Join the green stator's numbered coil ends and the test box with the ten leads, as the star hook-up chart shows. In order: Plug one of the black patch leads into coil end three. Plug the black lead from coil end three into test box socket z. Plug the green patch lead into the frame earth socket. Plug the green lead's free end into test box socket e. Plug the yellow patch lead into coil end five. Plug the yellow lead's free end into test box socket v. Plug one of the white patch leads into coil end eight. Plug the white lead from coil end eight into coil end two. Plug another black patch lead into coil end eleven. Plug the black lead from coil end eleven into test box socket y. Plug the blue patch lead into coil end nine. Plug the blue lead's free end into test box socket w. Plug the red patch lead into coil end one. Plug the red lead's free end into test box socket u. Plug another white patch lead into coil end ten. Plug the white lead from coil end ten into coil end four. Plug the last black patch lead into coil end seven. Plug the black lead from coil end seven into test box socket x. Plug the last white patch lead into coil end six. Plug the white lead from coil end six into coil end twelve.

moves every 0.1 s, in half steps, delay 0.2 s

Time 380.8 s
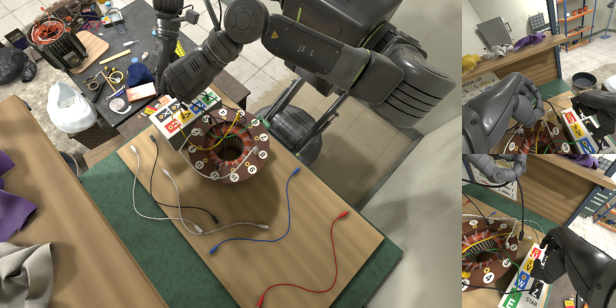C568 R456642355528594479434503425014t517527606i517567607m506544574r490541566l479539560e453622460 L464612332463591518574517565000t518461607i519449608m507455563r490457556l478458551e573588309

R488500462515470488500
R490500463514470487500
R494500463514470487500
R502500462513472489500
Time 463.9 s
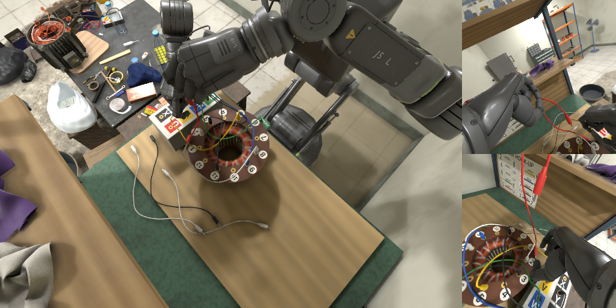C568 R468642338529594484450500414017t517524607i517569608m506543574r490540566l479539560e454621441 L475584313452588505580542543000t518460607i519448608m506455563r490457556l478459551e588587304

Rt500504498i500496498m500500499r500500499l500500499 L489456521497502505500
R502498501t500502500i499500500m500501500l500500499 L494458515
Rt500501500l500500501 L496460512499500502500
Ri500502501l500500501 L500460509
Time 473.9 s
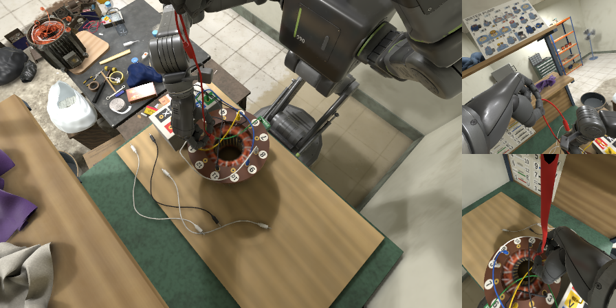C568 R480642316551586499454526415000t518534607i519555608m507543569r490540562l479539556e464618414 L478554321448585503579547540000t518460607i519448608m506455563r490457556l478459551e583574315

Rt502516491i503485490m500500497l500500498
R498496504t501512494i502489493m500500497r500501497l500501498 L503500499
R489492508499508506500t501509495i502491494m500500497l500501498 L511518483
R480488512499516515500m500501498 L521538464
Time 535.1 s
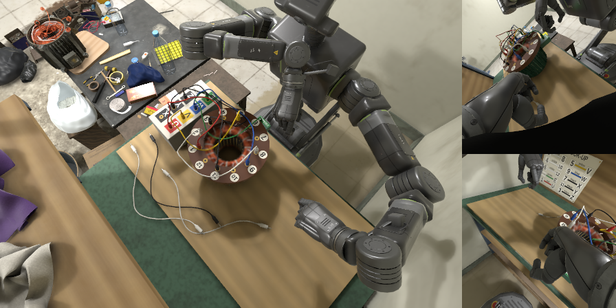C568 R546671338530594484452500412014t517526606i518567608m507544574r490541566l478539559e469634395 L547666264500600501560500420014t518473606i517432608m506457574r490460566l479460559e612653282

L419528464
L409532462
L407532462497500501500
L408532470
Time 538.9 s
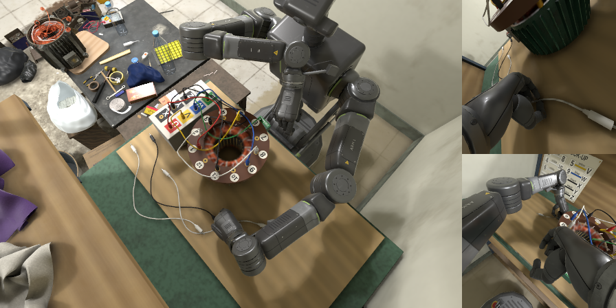C568 R546671338530594484452500412014t517526606i518567608m507544574r490541566l478539559e469634394 L491707266500600500560500420000t518465606i519443607m506457574r490460566l479461559e566666287

Li501505500
Lt500497500i501504500
Lt499496500i500504500
Li500504499
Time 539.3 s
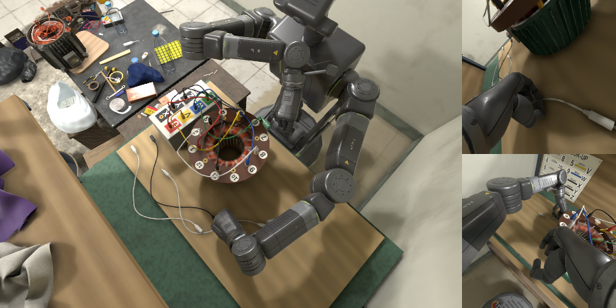C568 R546671338530594484452500412014t517526606i518567608m507544574r490541566l478539559e469634394 L491707266500600500560500420000t518462607i520448608m506457574r490460566l479461559e566666287

Lt499495499i500505498
Lt500493496i501506496m500500499r500500499l500500499
Lt502487492i503512492m500500497r500500497l500500497
Lt503482487i504517487
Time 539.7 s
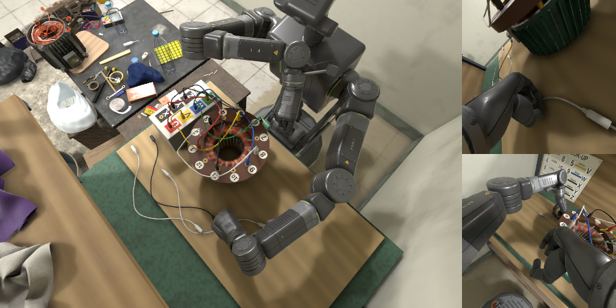C568 R546671338530594484452500412014t517526606i518567608m507544574r490541566l478539559e469634394 L492706266500600500560500420000t518461608i519448609m506457574r490460566l479461559e566666287

Li504517488m500500497r500500497l501499497
Lm500500497r500500497l501499498
Lm500500497l501499498
Lm500500497r500500497l500500498
Lm500500497l500500498
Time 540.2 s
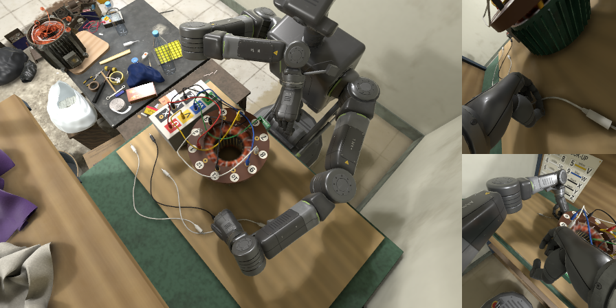C568 R546671338530594484452500412014t517526606i518567608m507544574r490541566l478539559e469634394 L491707266500600500560500420000t518461607i519448608m507456570r490460562l479460556e566666287

L501492503m500500497r500499497l500500498
L501472503m500500497l500499498
L501454503m500500497r500499498l500499498
L501446503m500499498e490466506
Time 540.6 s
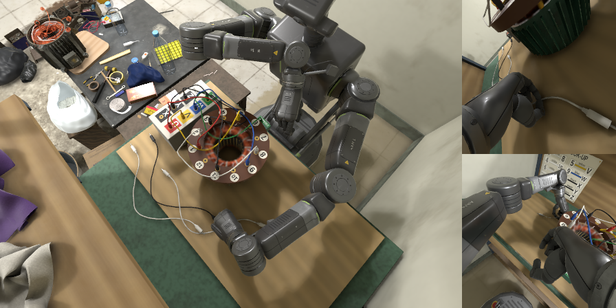C568 R546671338530594484452500412014t517526606i518567608m507544574r490541566l478539559e469634394 L491705266500600500560500420000t518461607i519448608m507456565r490459558l479459553e565665287

L500458504r499499499
L500476504m500499499r499499499
hold
Lr500499499
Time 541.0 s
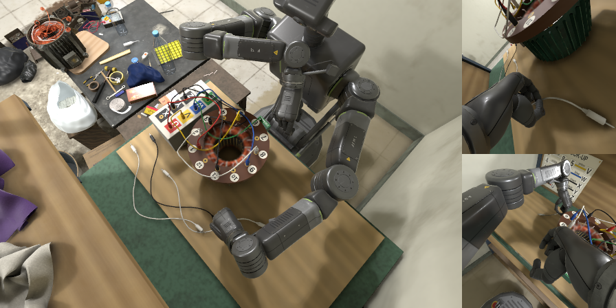C568 R546671338530594484452500412014t517526606i518567608m507544574r490541566l478539559e469634394 L491697266500600500560500420000t518461607i519448608m507456563r490458557l478459551e565661288

hold
L510490494r500499499
L525478477
L538466461
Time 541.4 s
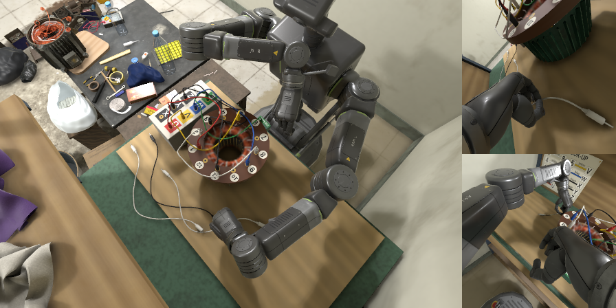C568 R546671338530594484452500412014t517526606i518567608m507544574r490541566l478539559e469634394 L491697266500600500559500420000t518461607i519448608m507455563r490458556l478458551e565660288

L545462453
L548460451
L548462460e448460534
L532474483e464472526
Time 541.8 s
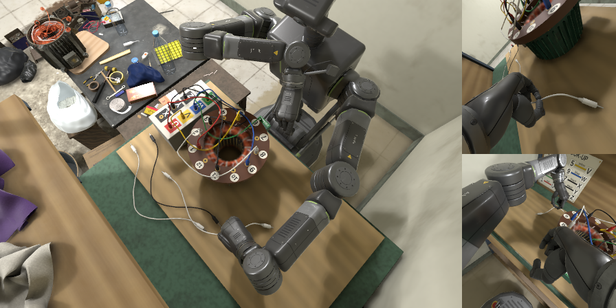C568 R546671338530594484452500412014t517526606i518567608m507544574r490541566l478539559e469634394 L499691257500600500560500420000t518461607i519448608m507455563r490457556l478458551e564657289

Le485490512
hold
hold
hold
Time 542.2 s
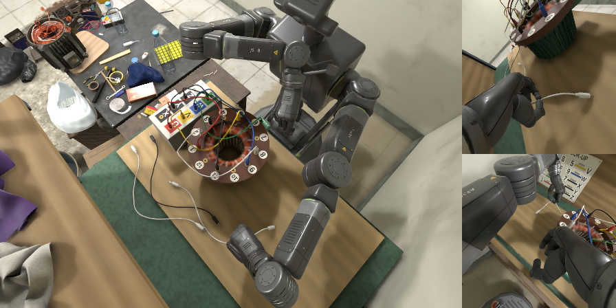C568 R546671338530594484452500412014t517526606i518567608m507544574r490541566l478539559e469634394 L504687253500600500560500420000t518461607i519448608m507455563r490457556l478458551e557651293

hold
hold
hold
hold
hold
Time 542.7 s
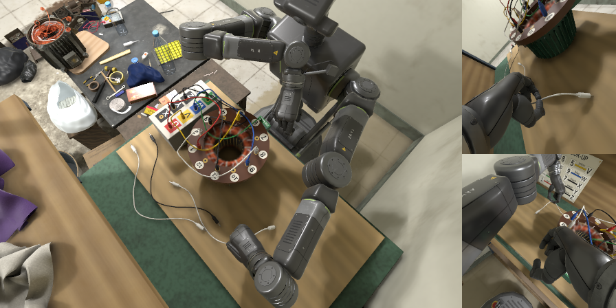C568 R546671338530594484452500412014t517526606i518567608m507544574r490541566l478539559e469634394 L504687253500600500560500420000t518461607i519448608m507455563r490457556l478458551e557651293

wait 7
L510496503502492501500e550516470
L520490504503486504500e598526447
L531488505503482504500
L533488506504478505500
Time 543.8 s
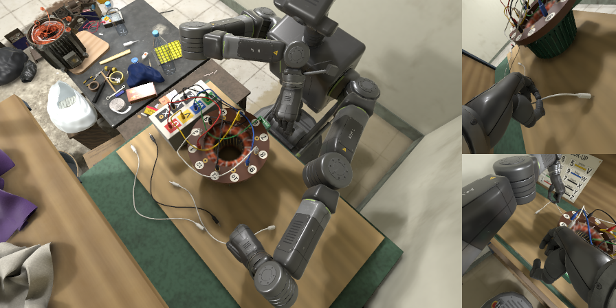C568 R545671338530594484452500412014t517526606i518567608m507544574r490541566l478539559e469634394 L504687253500600500561500421000t518461607i519448608m507455563r490457556l478458551e560652291

L537482506506472505500
L550478504505466507500
L564472499505462507500
L575468494507462508500
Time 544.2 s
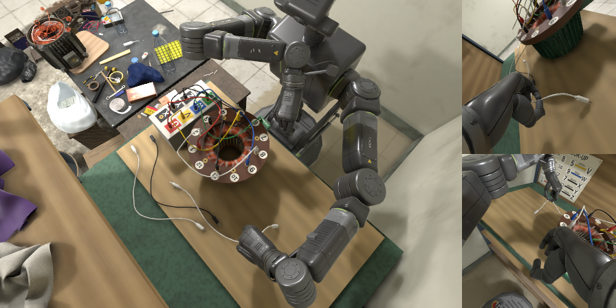C568 R546671338530594484452500412014t517526606i518567608m507544574r490541566l478539559e469634394 L512684253496600503574505433000t518461607i519448608m507455563r490457556l478458551e587658281

L583464489506468510500
L583466487504472509500e597498505
L587464485503474506500e590498513
L584464486503476506500e577498513
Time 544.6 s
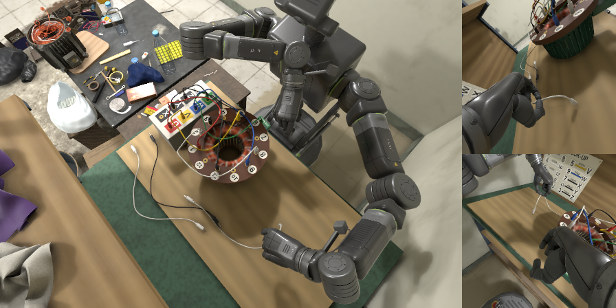C568 R546671338530594484452500412014t517526606i518567608m507544574r490541566l478539559e469634394 L525679252490599505587511452000t518461607i519448608m507455563r490457556l478458551e604659280

L577466486503478506500
L562478490503482504500
L532482494
hold
